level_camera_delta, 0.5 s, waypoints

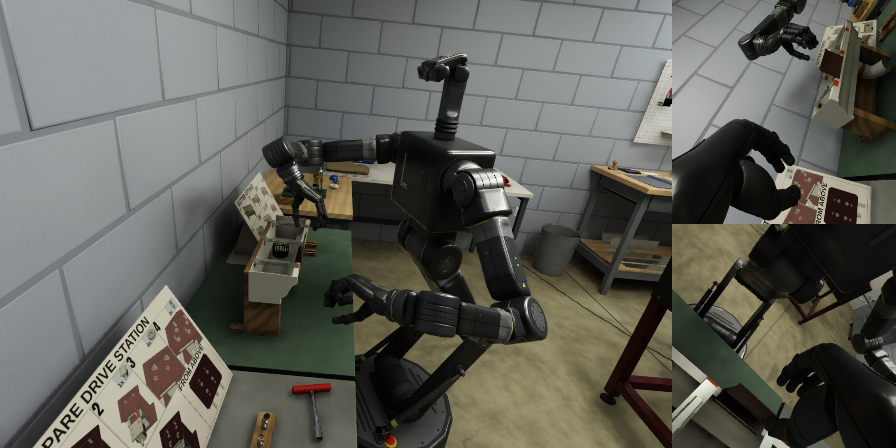R -47 445 998, -6 98 -21, 100 8 6, 36, tips 15 21 125, 21 73 126, 4 72 125, -13 73 122, -28 75 109. L 41 472 629, -70 71 11, 39 50 -77, 22, tips 15 -28 125, 24 -65 126, 6 -65 126, -10 -40 66, -22 -39 59. Base. Camera 772, 4 40 92, 100 -9 0

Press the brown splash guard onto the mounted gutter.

R556482511492506504560t500467499i500532499m500533500r500533500l500527494 L501500501500500500499t500501500i500499499m500500500r500500499l500500499 B500500500
